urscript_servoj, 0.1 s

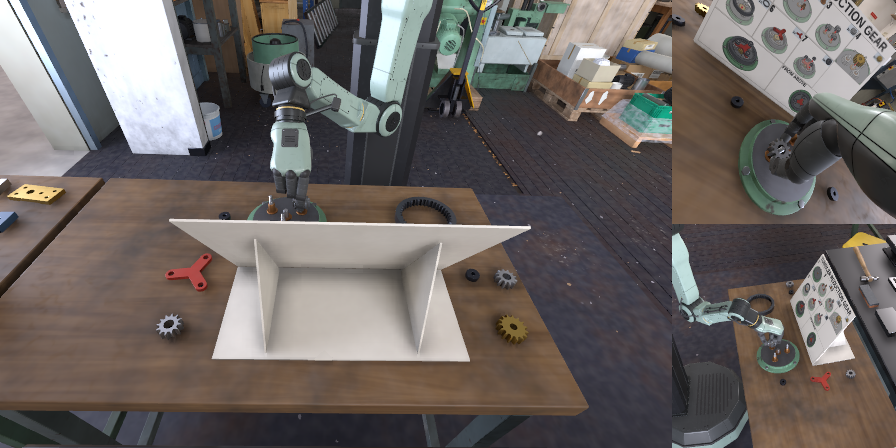R joints 44 1 125 28 -99 -40, 443 -206 65, -1 0 -100, 99 11 -1, 18, tips 20 31 149, 20 82 150, 8 54 76, -14 52 67. Torso joints 670. Base. Camera 1006 -88 511, -74 -5 -68, -9 99 4
servoj([0.7743, 0.0106, 2.1812, 0.4882, -1.7309, -0.6920])
rq_move(215)
set_thumb([0.020, 0.031, 0.149])
set_index([0.020, 0.082, 0.150])
set_middle([0.008, 0.054, 0.076])
set_ring([-0.014, 0.052, 0.067])
set_torso([0.670])
set_base([0.000, 0.000, 0.0000])

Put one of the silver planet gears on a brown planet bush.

servoj([0.7741, -0.0026, 2.1625, 0.4855, -1.7010, -0.7074])
rq_move(248)
set_thumb([0.022, 0.045, 0.145])
set_index([0.022, 0.068, 0.147])
set_middle([0.008, 0.053, 0.076])
set_base([0.000, 0.000, -0.0002])
